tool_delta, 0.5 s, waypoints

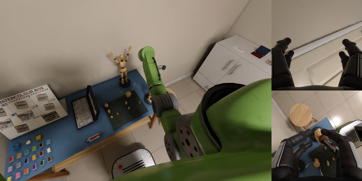R 150 635 514, 36 93 -1, -7 1 -100, 20, tips 18 -18 147, 18 18 147, -18 26 150, -18 -20 147. L -600 -154 7, -89 45 -7, 46 86 -22, 125, tips 18 70 147, 18 -70 146, -18 -70 147, -18 70 147. Base. Head -23 56. Camera 1643, 0 83 56, 100 0 0

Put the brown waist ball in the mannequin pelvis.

R499502505499501499501t500500500i500500500m500507500r500501500 L502500501500500500499i500500500m500500500 B500500500
